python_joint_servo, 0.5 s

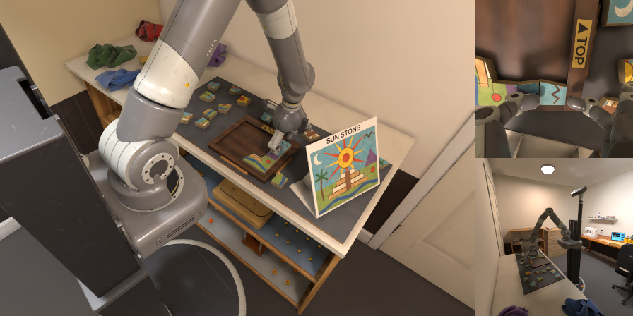R joints -4 35 -4 116 -1 30 -21, 556 7 845, 6 1 -100, 99 15 6, 44, tips 0 -35 158, 30 119 162, 0 32 160, -30 118 163. Torso joints 764. Base. Camera -64 -411 1570, 46 49 -74, 75 -66 3
arm.servo_j([-0.070, 0.606, -0.070, 2.024, -0.026, 0.530, -0.365])
arm.gripper.move(0.044)
arm.move_thumb(0.000, -0.035, 0.158)
arm.move_index(0.030, 0.119, 0.162)
arm.move_middle(0.000, 0.032, 0.160)
arm.move_ring(-0.030, 0.118, 0.163)
torso.move(0.764)
base.move(0.000, 0.000, 0.000)

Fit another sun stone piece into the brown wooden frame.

arm.servo_j([-0.096, 0.527, 0.043, 2.015, -0.162, 0.644, -0.611])
arm.gripper.move(0.041)
arm.move_thumb(0.000, -0.034, 0.158)
arm.move_index(0.030, 0.123, 0.158)
arm.move_middle(0.000, 0.031, 0.160)
arm.move_ring(-0.030, 0.125, 0.156)
